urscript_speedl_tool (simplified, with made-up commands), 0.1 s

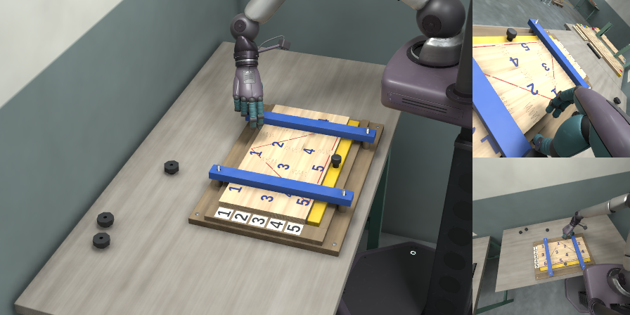R 27 1073 1655, 0 100 0, 7 0 -100, 41, tips 24 21 124, 24 77 125, 7 77 125, -10 40 66, -22 39 60. Base. Camera 1148, -1 59 81, 100 2 0

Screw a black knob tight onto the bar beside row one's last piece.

speedl(in_tool([-0.005, -0.125, 0.003, 0.02, -0.04, -0.47]), a=5)
rq_move(151)
set_thumb([-0.030, -0.001, 0.001])
set_index([0.000, 0.000, 0.000])
set_middle([0.000, 0.000, 0.000])
set_ring([0.000, 0.000, 0.000])
set_little([0.000, 0.000, 0.000])
set_base([0.000, 0.000, 0.00])
